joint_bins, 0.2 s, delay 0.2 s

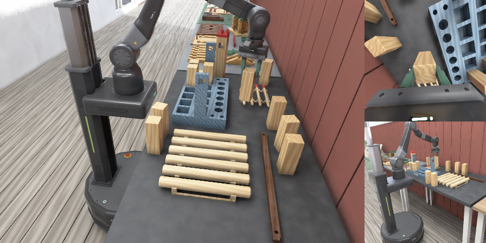R joints -5 40 72 0 67 -67, 619 -18 1013, 1 0 -100, -95 32 -1, 50. Torso joints 477. Base. Camera 487 -1086 1454, -12 82 -56, 99 15 1

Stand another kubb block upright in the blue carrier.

120 110 156 128 117 123 92 128 128 128 128
